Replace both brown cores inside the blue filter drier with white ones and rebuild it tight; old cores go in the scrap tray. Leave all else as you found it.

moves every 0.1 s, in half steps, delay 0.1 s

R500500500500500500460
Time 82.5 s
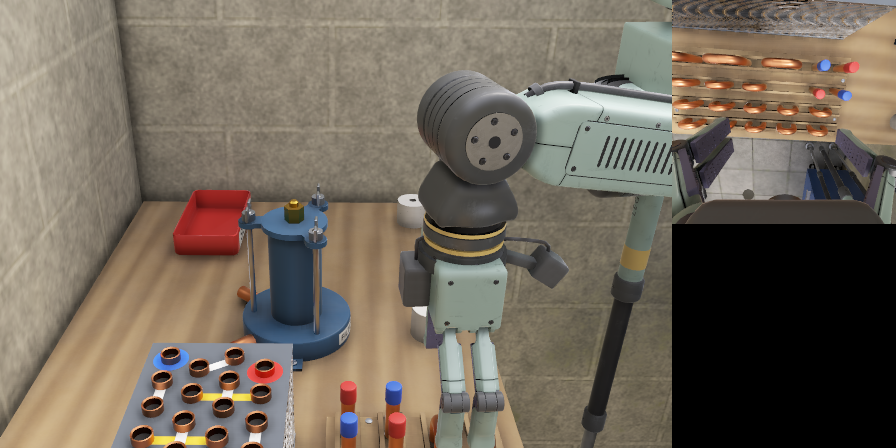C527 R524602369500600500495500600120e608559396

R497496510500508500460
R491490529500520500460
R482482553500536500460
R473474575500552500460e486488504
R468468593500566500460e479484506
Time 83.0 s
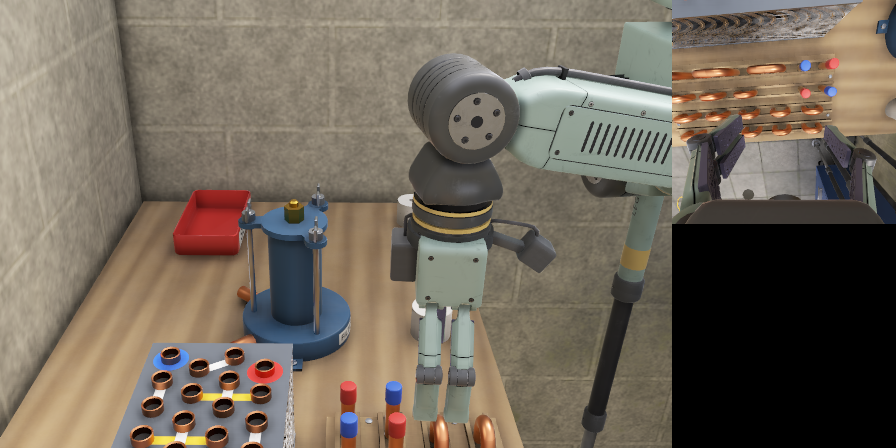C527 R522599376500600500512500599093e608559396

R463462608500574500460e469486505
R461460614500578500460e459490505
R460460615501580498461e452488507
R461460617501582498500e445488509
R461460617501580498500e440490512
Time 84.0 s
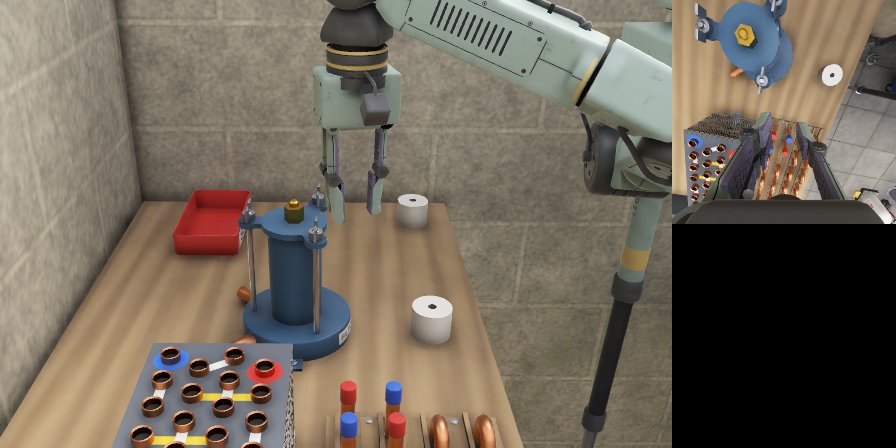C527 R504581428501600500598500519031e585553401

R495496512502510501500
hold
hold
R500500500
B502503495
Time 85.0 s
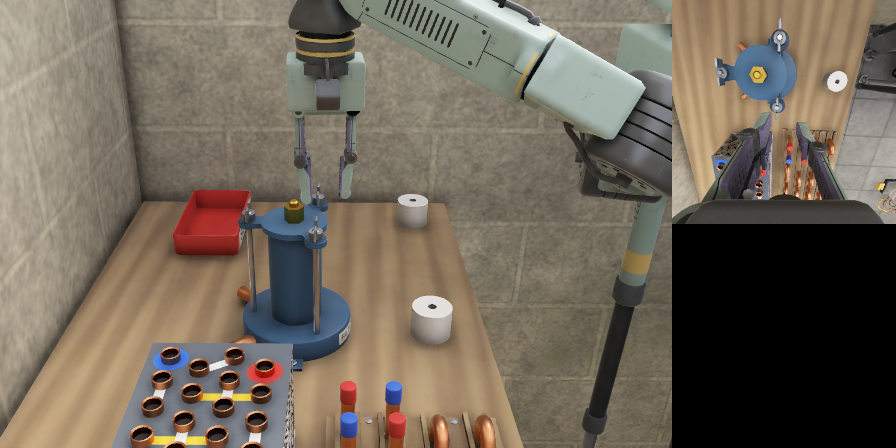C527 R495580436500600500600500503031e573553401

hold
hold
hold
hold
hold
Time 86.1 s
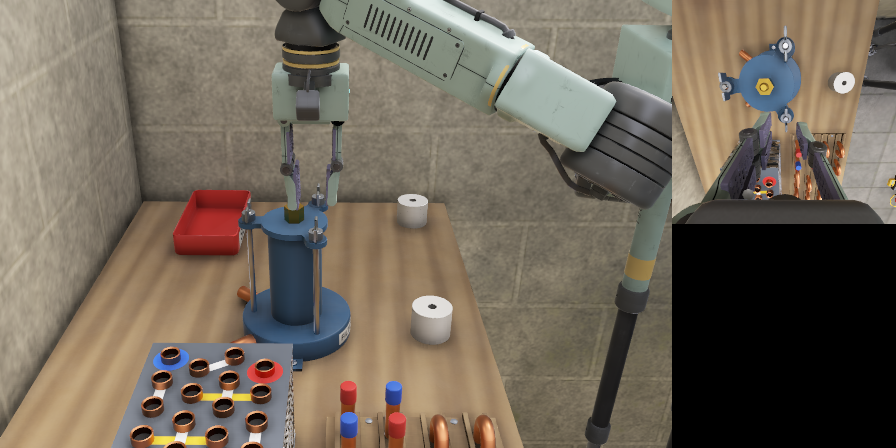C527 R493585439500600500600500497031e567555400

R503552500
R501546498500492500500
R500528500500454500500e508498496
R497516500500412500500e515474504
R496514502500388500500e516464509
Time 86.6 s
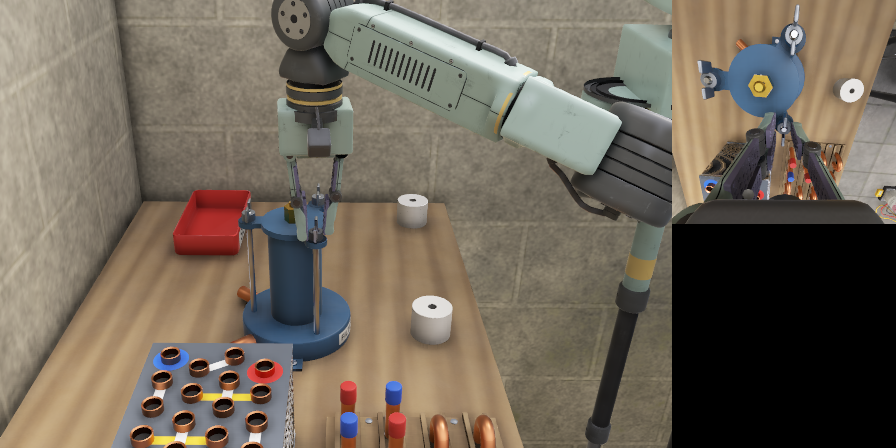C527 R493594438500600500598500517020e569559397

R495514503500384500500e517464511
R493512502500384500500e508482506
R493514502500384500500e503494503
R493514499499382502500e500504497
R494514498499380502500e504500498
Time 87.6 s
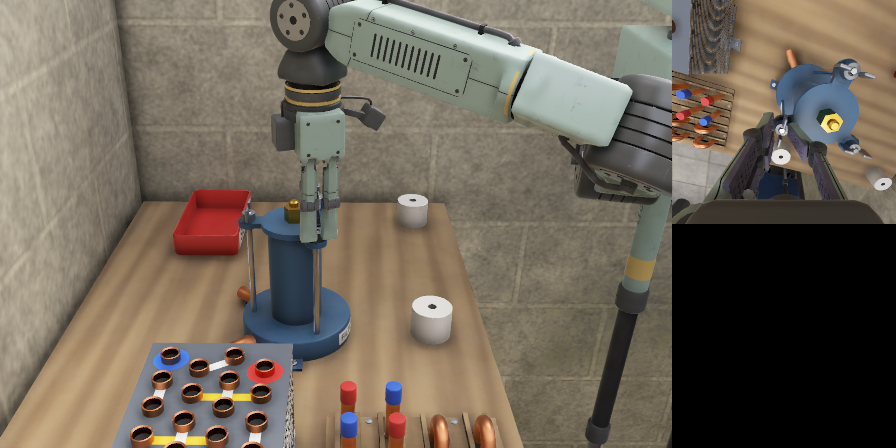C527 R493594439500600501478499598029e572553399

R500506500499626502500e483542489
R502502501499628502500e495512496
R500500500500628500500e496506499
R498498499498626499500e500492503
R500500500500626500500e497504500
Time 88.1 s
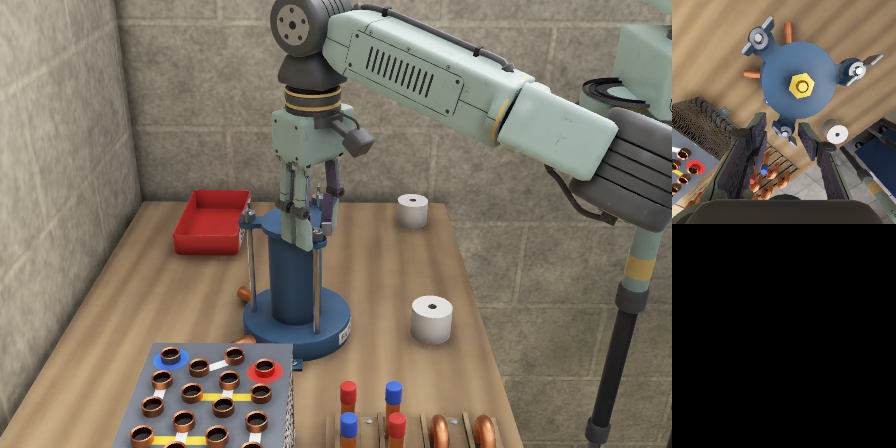C527 R493596439500600500577500563044e569560397

R500500500500626500500e502496501
R500500500500624500500e498506499
R500500500500628500500e502494501
R500500500500628500475e498504499
R500500500500626500500e502494501
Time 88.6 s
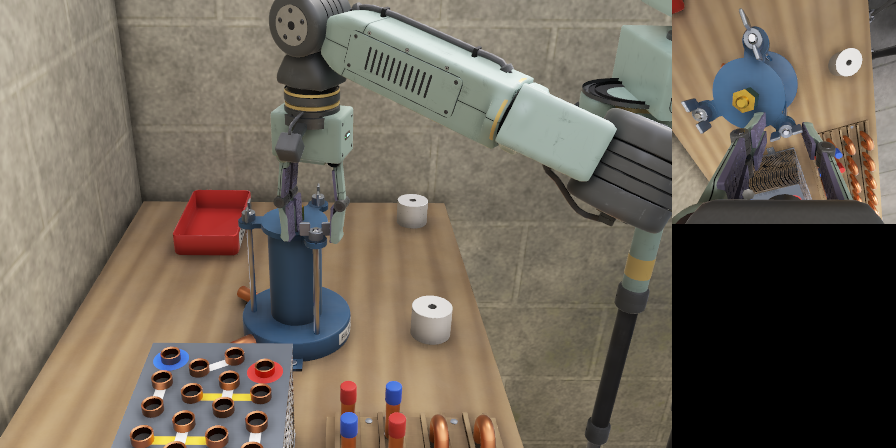C527 R493596439500600500591500459045e569560397

R500500500500628500500e498506499
R500500500500626500500e503496500
R500500500500610500500e501502498
R500500500500526500500
R500500500500436500500e512476505
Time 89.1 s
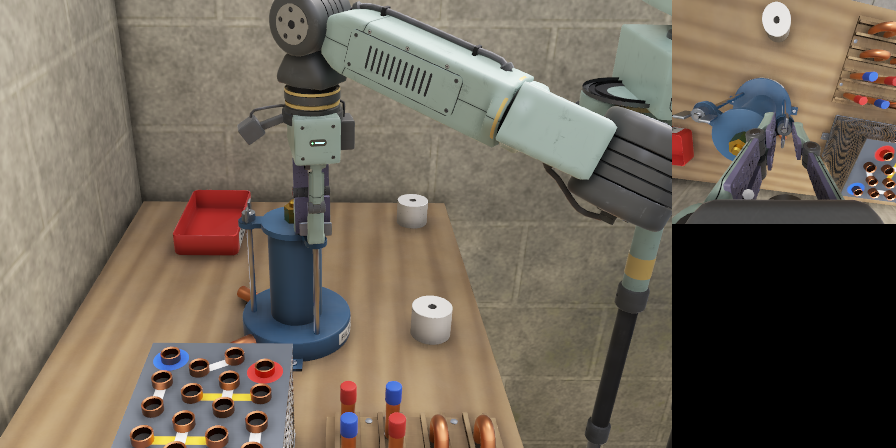C527 R493595439500600500512500401020e569560397

R500500500500384500500
R500500500500374500500
R500500500500372500500
R500500500500374500500e508484506
R500500500500372500500
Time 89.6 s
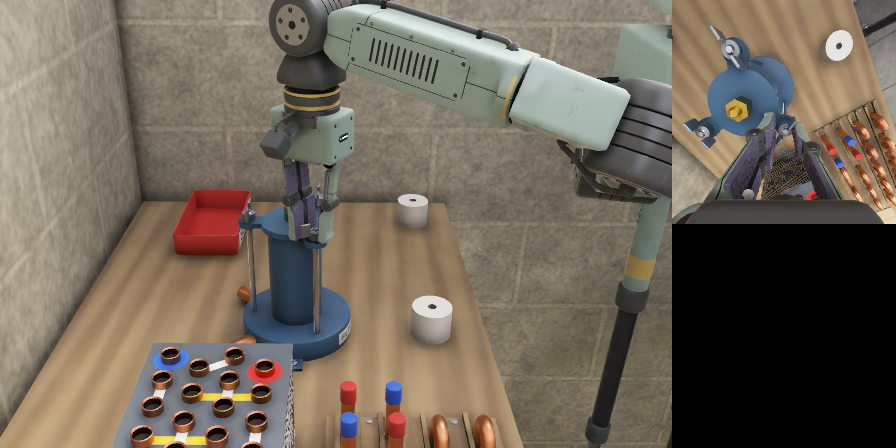C527 R493595438500600500590500457021e571554399

R500500503500372500500e506486505
R500500503500374500500e501500498
R499500502500376500500e498504499
R499500502500374500500e498504499
R499500502500372500500e498504499
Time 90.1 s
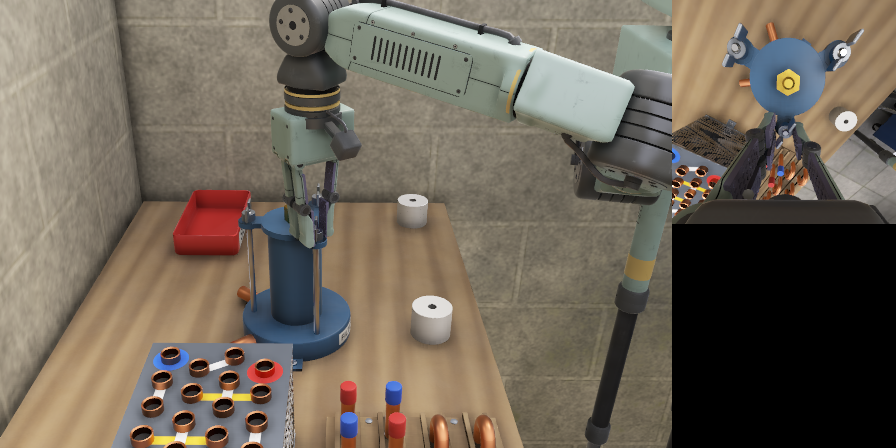C527 R493596438500600500579500561021e572552400

R500500503500370500500e500498500
R500500503500374500500e498504499
R500498503500372500500e500498500
R499498502500380500500e497508497
R499498502500424500500
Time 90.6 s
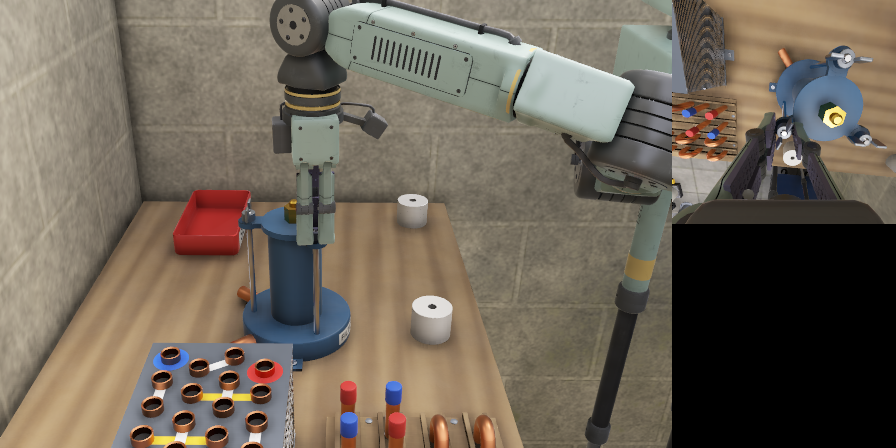C527 R493595438500600500479500598021e572552400

R499500502500470500500
hold
R497500503502500501500
hold
hold
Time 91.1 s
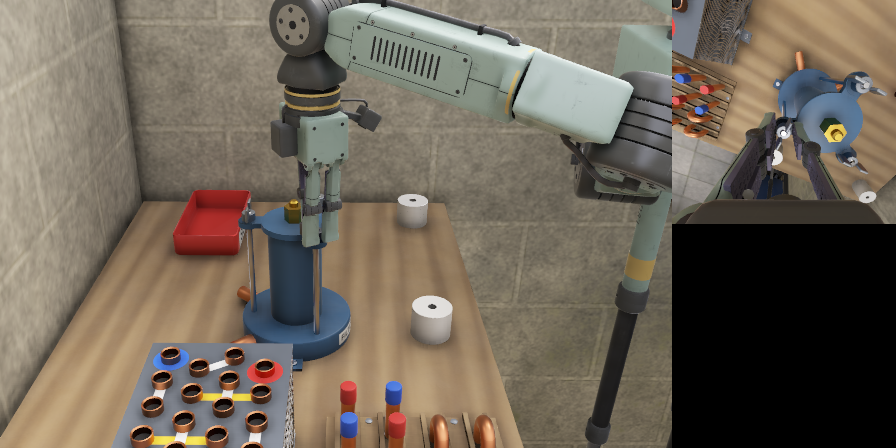C527 R493595438500600500456500590021e572552399

R499500502
R499500502500510500525
R499498502500550500500
R500498500500596500500
R501500498500620500500e485544487
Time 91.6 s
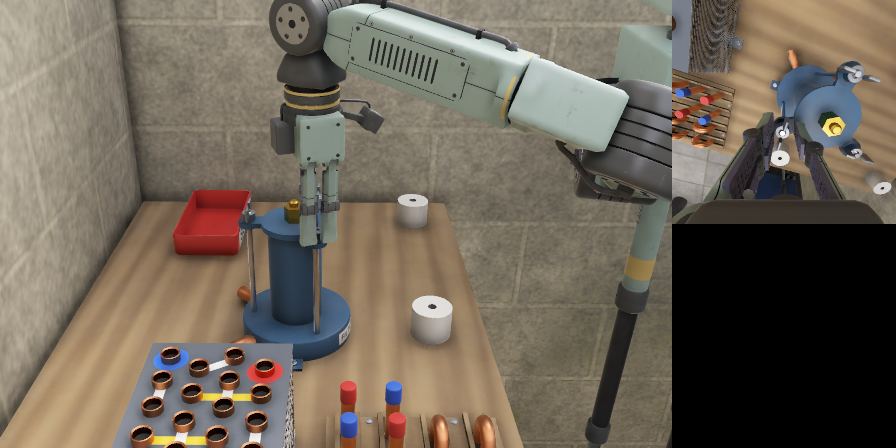C527 R493595439500600500477500597029e571554399

R501500498500628500500e488530492
R503500500500628500500e497510497
R502500501500628500500e498504499
R501500498500626500500e503498500
R501498498500628500500e500500500
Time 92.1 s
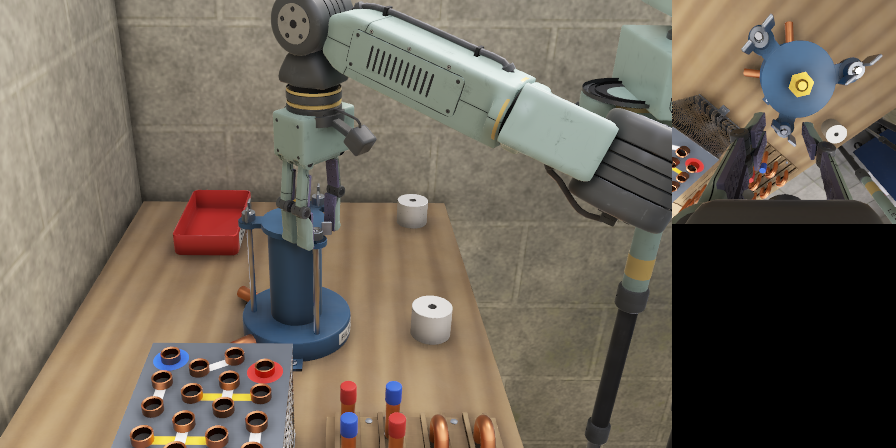C527 R493595439500600500577500563046e569560397

R501498498500626500500e503498500
R500498500500628500500e497502500
R500500500500628500500e500498500
R500500500500626500475e500500500
R500500500500626500500e502496501
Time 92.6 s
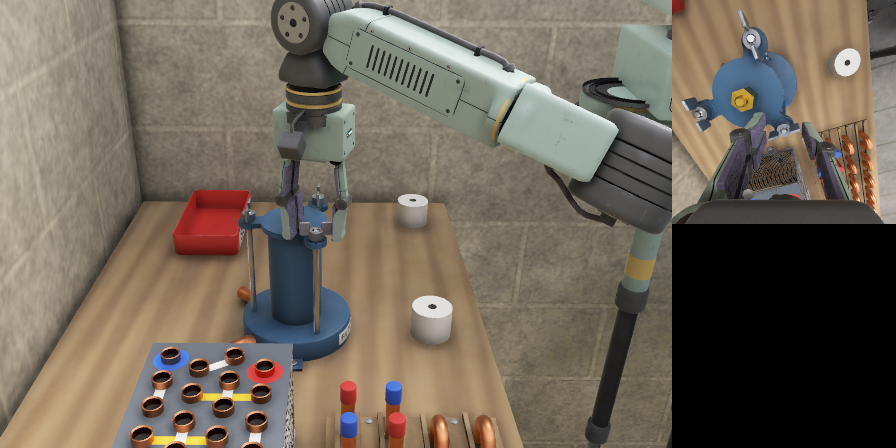C527 R493595438500600500591500458046e569560397

R500500500500626500500e500502500
R500498500500628500500e500498500
R500498500500612500500e497508497
R500500500500530500500
R500502500500436500500e512478505
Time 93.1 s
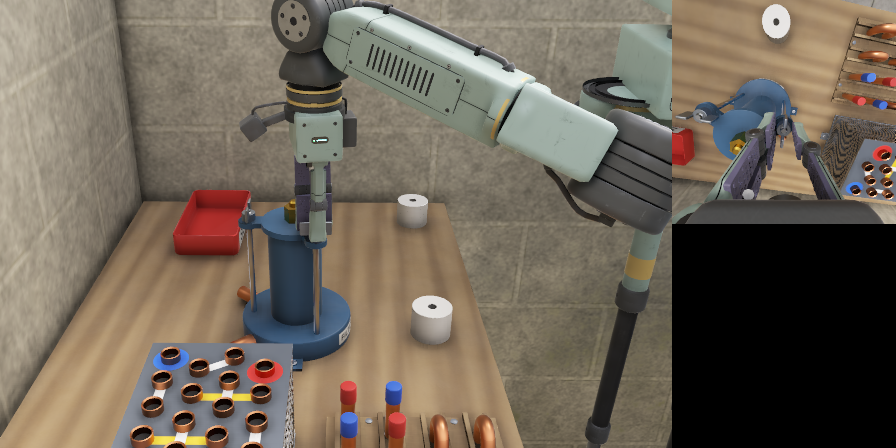C527 R493595438500600500512500401021e569561397

R500500500500384500500
R502498501500374500500
R500500500500372500500
R500500497500370500500
R501500498500372500500e509482505
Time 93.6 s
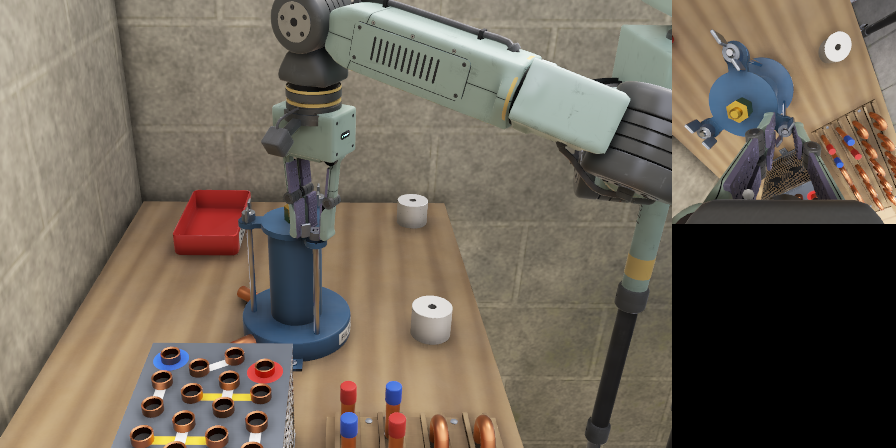C527 R493595439500600500590500456021e571554399

R501498498500372500500e506490502
R501500498500374500500e498506499
R503500500500370500500
R502500501500374500500e500500500
R502498501500372500500e500496500
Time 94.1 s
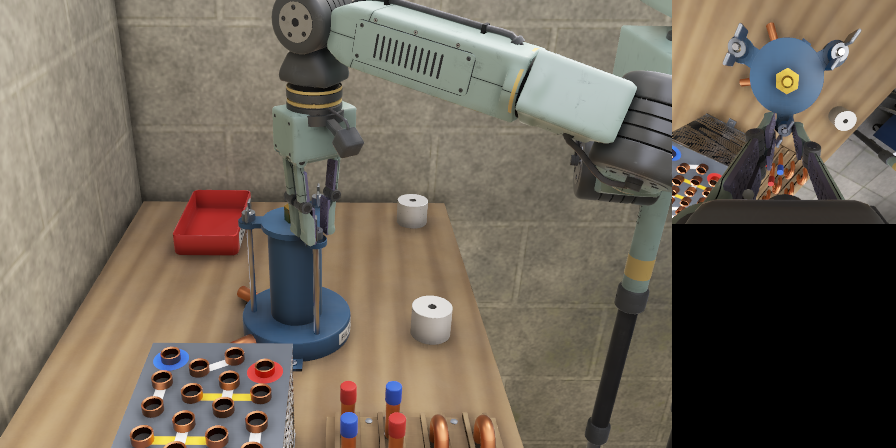C527 R493595438500600500578500562021e573552399

R500498500500374500500e498502499
R502500501500374500500e497502500
R502500501500374500500e502498501
R500500503500380500500e497506497
R499500502502420501500
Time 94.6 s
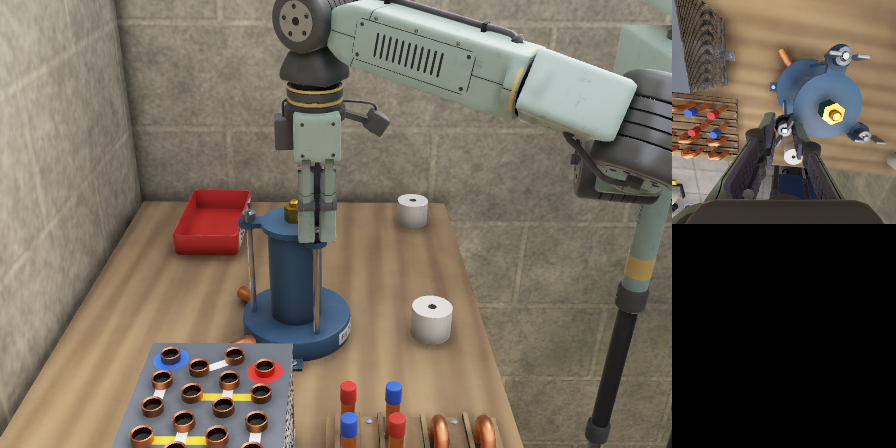C527 R493595438500600499480501598021e573552399

R499500502
hold
R499500502500500500500
hold
hold
R499500502501550498524
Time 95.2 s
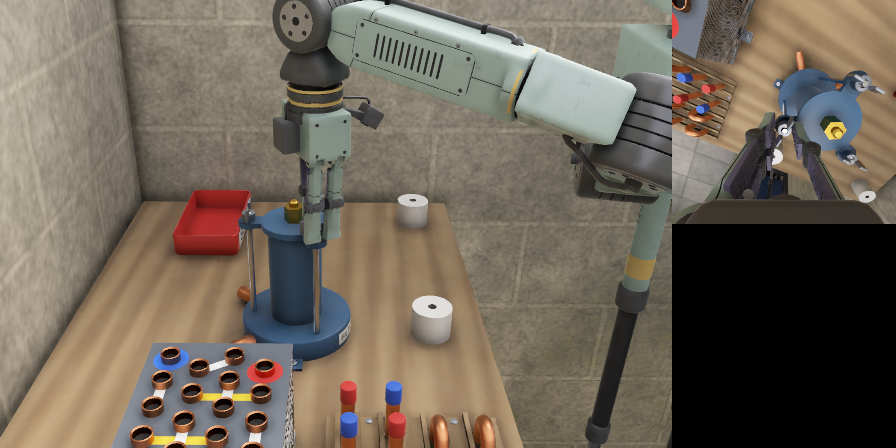C527 R493595438500600500456500590021e573552399

R499500502501600498500
R500500500500628500500e479550488
R500500500500628500500e491524495
R500500500500626500500e498506499
R500500500500626500500e504492501
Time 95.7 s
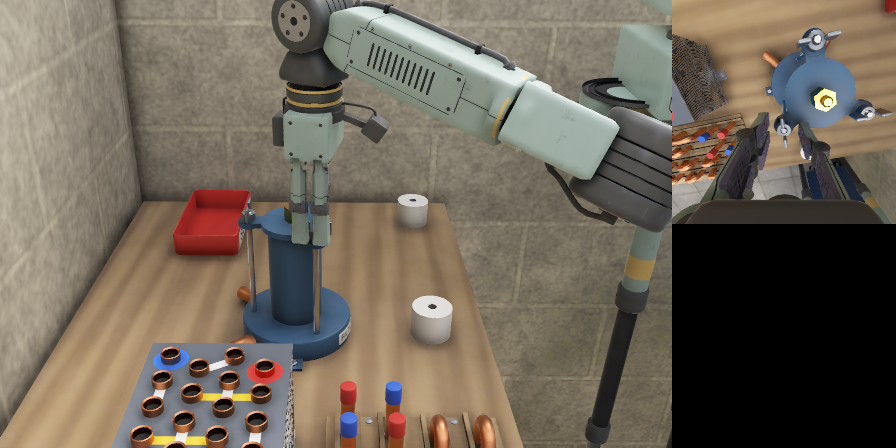C527 R493595438500600500532500595041e569560397

R500500500500626500500e501502498
R500500500500626500500e502496501
R500500500500626500500e498506499
R500500500500626500500e502496501
R500500500500626500500e498506499
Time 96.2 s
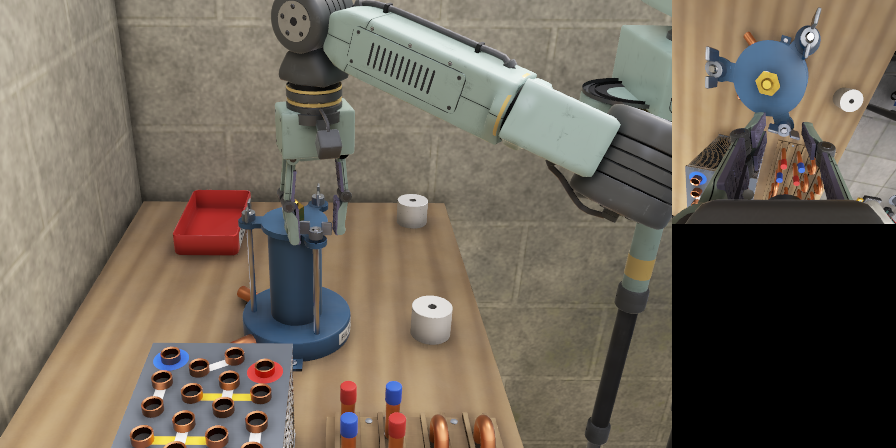C527 R493594438500600500599500512045e569560397

R500500500500626500475e502494501
R500500500500626500500e500506497
R500500500500624500500e502494501
R500500500500628500500e497510497
R500500500500612500500e498504499
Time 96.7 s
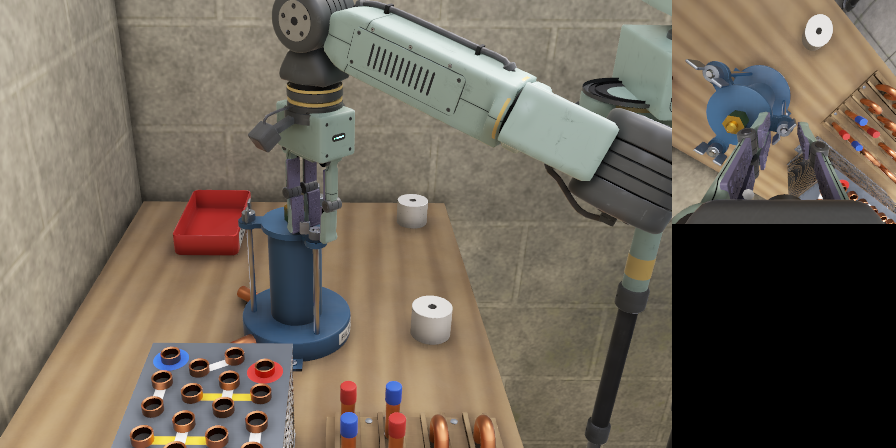C527 R493595439500600500555500417030e569560397

R500500500500526500500e506488502
R500500500500436500500e516464509
R500498500500384500500e518454513
R501500498500374500500
R500500497500374500500e509480505
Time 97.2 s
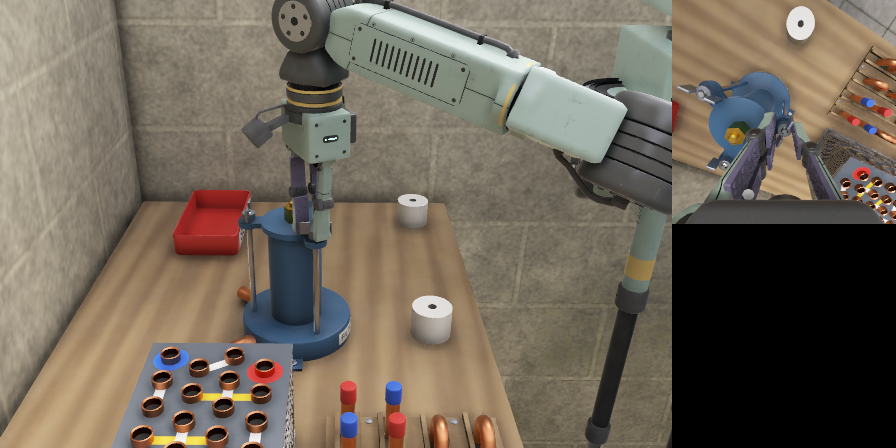C527 R493595439500600500553500415021e571555398

R501500498500374500500
R501500498500374500500e502498501
R501500498500374500500e500502500
R501500498500372500500e497510497
R500500500500374500500
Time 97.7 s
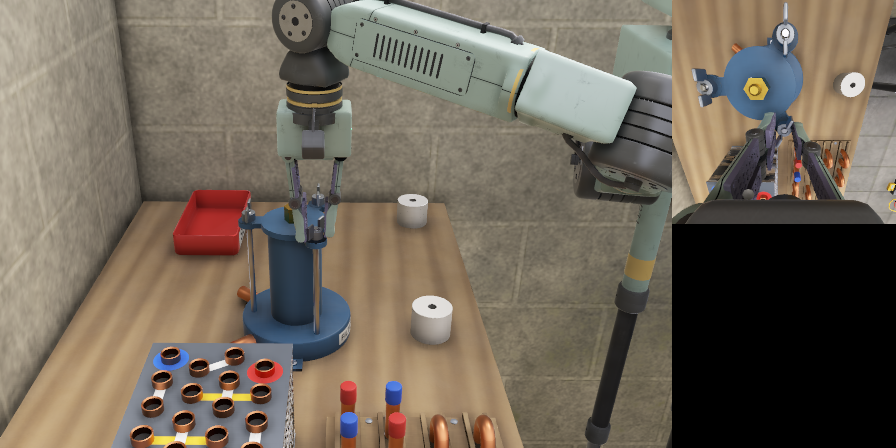C527 R493595438500600500599500511021e573552399

R502500501500374500500e498504499
R502498501500372500500
R502498501500372500500e498502499
R502498501500372500500
R499500502500372500500e498502499
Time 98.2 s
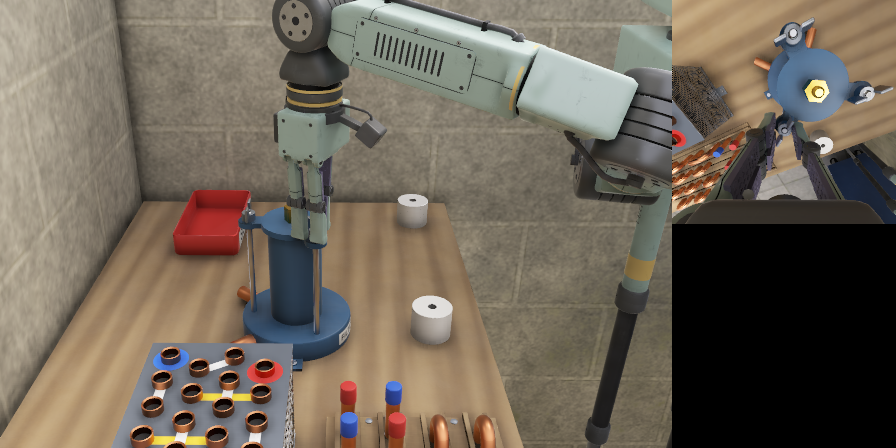C527 R493594438500600499534501594021e573552399

R499500502500390500525e498504499
R499500502503470500500
R499500502501562498500
R500500500500614500500e479546488
R500502500500628500500e482542490
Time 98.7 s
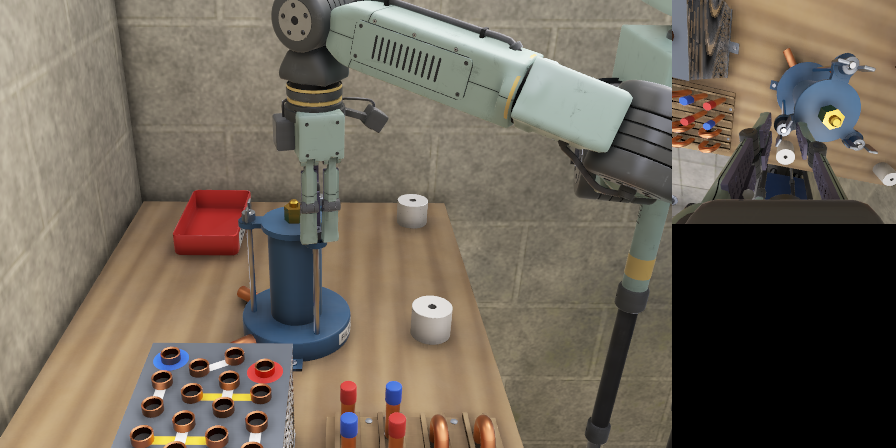C527 R493594439500600500487500599035e571555398

R501502498500628500500e495516496
R500500500500626500500e500500500
R500498500500626500500e504492501
R500500500500626500500e500500500
R500500500500626500500e500500500
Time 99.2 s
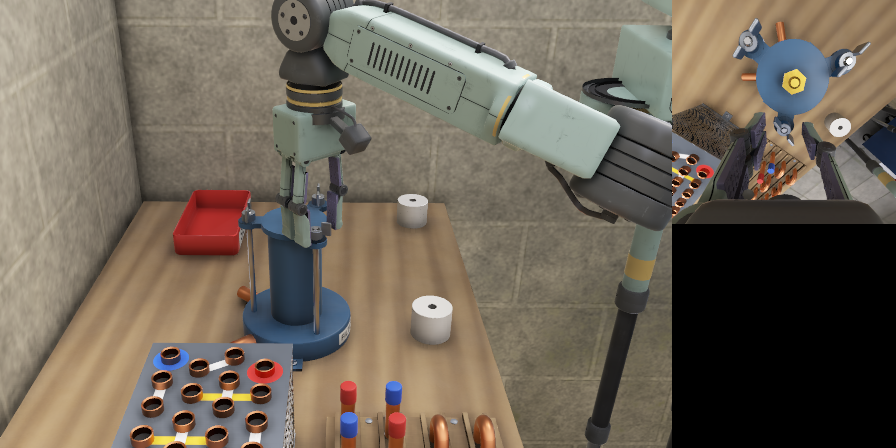C527 R493594438500600500584500555046e569560397

R500500500500628500500e498504499
R500500500500628500500e500498500
R500500500500626500475e500500500
R500500500500628500500e503498500
R500500500500628500500e498504499
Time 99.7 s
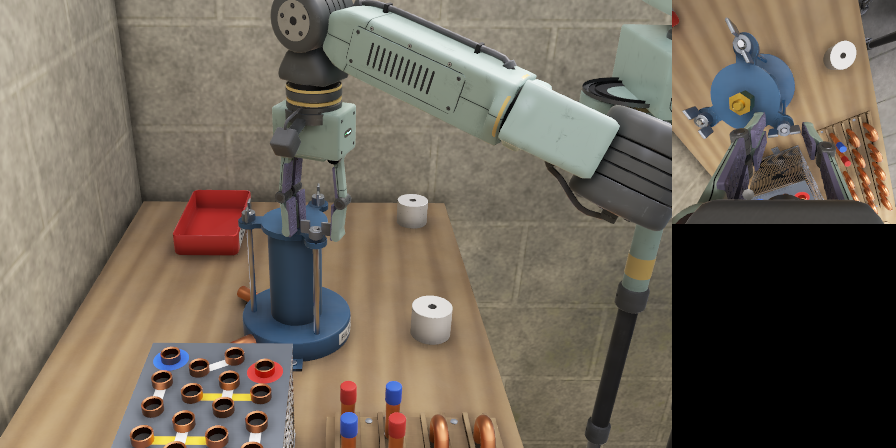C527 R493594438500600500586500449045e569560397

R500500500500626500500e500500500
R500500500500608500500e498506499
R501500498500526500500
R501500498500438500500e512476505
R500500500498384499500
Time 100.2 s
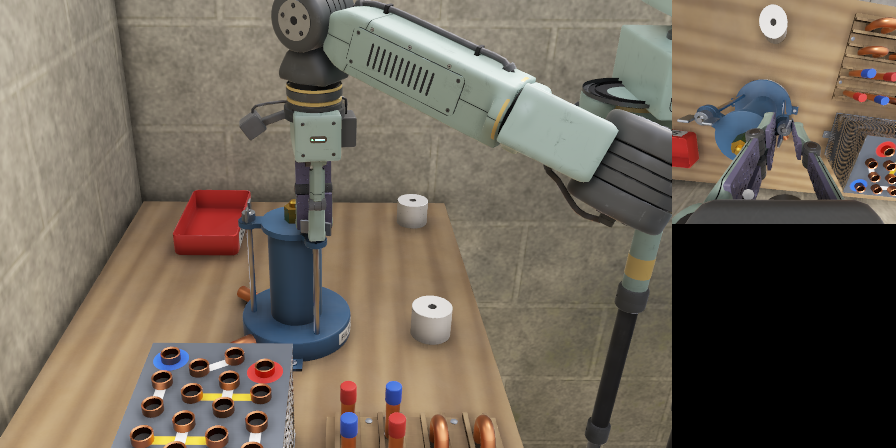C527 R493594438500600500516500401021e569561397

R501498498500372500500
R501500498500372500500
R503500497500370500500
R501500498500370500500e508482506
R501498498500374500500e503492503
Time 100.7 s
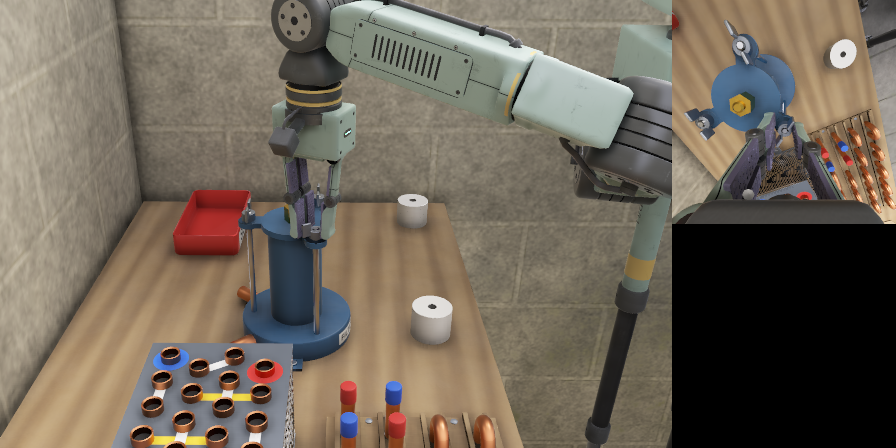C527 R493594439500600500594500467021e572552399

R500498500500372500500e497506497
R502500501500372500500e498502499
R502500501500372500500e500502500
R502500501501374498500e498504499
R502500501501372498500e500500500
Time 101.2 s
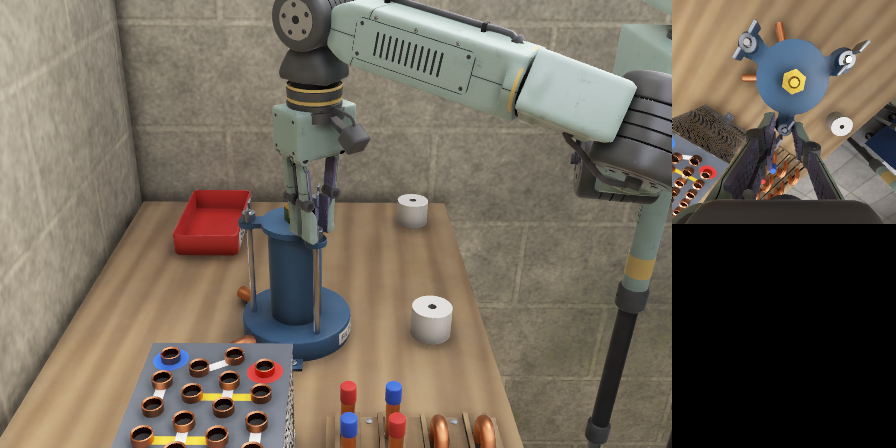C527 R493594438500600500571501570021e573552399

R502500501500374500500e498502499
R502500501500374500500
R499500502500380500500e498506499
R499500502500420500500
hold
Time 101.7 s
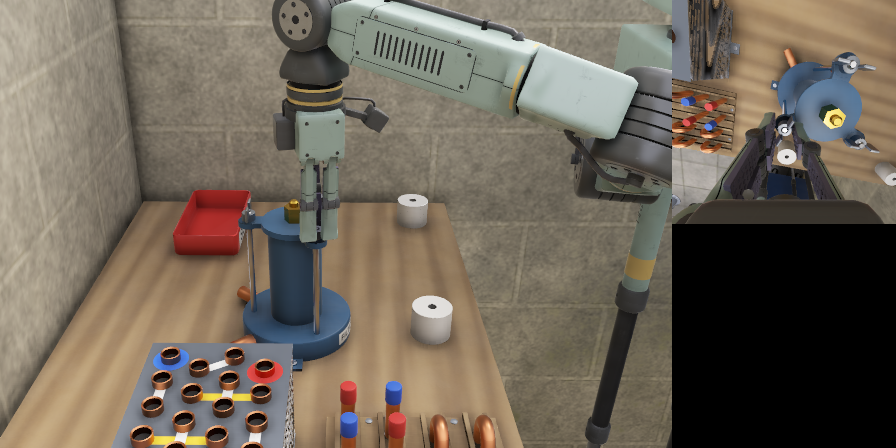C527 R494594438500600500469500595021e573552399

hold
hold
hold
R499500502502550501524
R499500502502600501500
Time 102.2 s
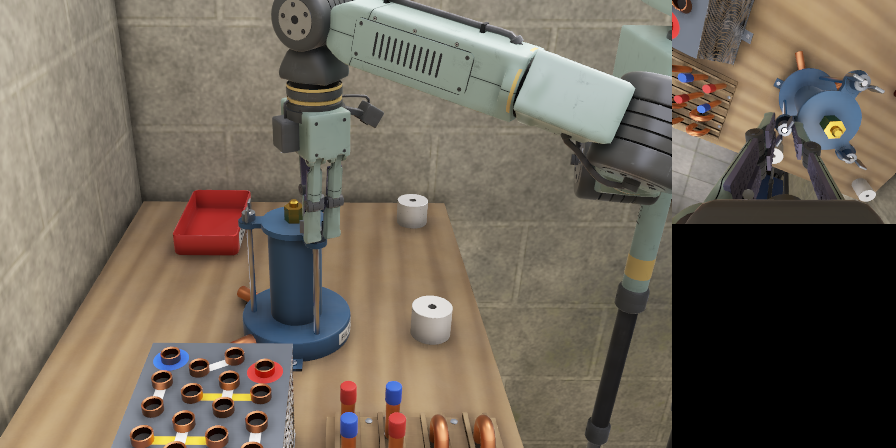C527 R494594438500600499456501590021e572552399

R500502500500624500500e479546488
R500500500500626500500e491520495
R500498500500624500500e496506499
R500500500500626500500e499500502
R500500500500628500500e497502500
